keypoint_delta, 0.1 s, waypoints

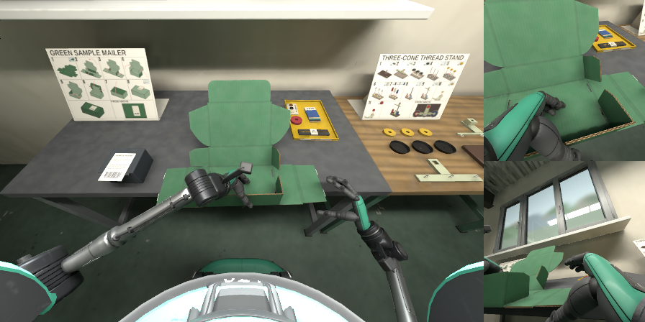R 273 491 223, -84 23 50, 17 -76 63, 96, tips 15 -12 123, 21 106 124, 4 107 125, -13 107 121, -28 105 102. L 19 490 240, 53 83 -14, 10 -22 -97, 85, tips 15 2 124, 21 -96 127, 4 -101 125, -9 -91 120, -28 -97 106. Base. Head 0 47. Camera 1305, 0 80 60, 100 0 0

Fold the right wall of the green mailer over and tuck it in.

R499505533503499514505490502t500500500i500501500m500500500r500500500l500500500 L501510502500496497502500487t500499500i500496498m500500500r497494501l500501500 B500500500 E500500
